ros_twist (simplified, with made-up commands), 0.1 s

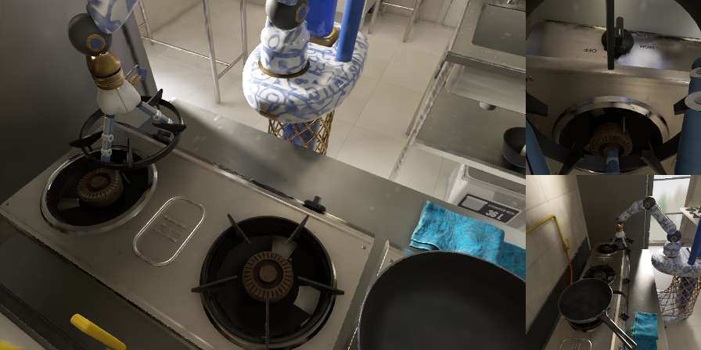R 522 -182 165, -1 0 -100, 41 91 0, 142, tips 0 -106 129, 89 49 137, -87 49 138. Base. Camera 874 377 717, -55 -30 -78, -48 88 0

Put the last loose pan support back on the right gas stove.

twist: {linear: {x: 0.228, y: 0.022, z: -0.005}, angular: {x: 0.00, y: 0.00, z: 0.00}}
gripper: {position: 0.142}
thumb: {thumb_x: 0.000, thumb_y: 0.000, thumb_z: 0.000}
index: {index_x: 0.000, index_y: 0.000, index_z: 0.000}
middle: {middle_x: 0.000, middle_y: 0.000, middle_z: 0.000}
cmd_vel: {linear: {x: 0.000, y: 0.000}, angular: {z: 0.00}}
